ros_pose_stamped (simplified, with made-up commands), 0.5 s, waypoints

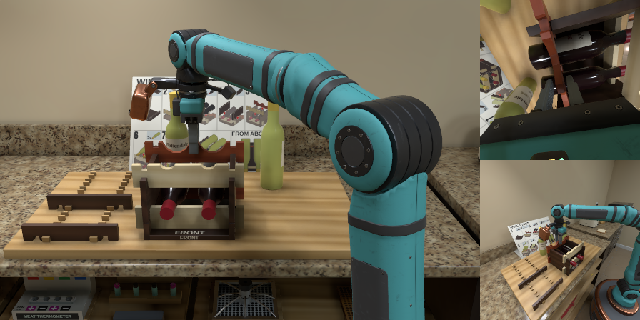R 634 243 1065, 0 0 -100, -98 18 0, 26. Camera -463 342 1450, 92 -17 -36, -19 -98 0
pose: {position: {x: 0.6344, y: 0.2433, z: 1.0652}, orientation: {x: -0.640, y: 0.769, z: 0.003, w: 0.000}}
gripper: {position: 0.0257}

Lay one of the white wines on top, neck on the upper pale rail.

pose: {position: {x: 0.6339, y: 0.2350, z: 1.1563}, orientation: {x: -0.697, y: 0.708, z: -0.099, w: -0.059}}
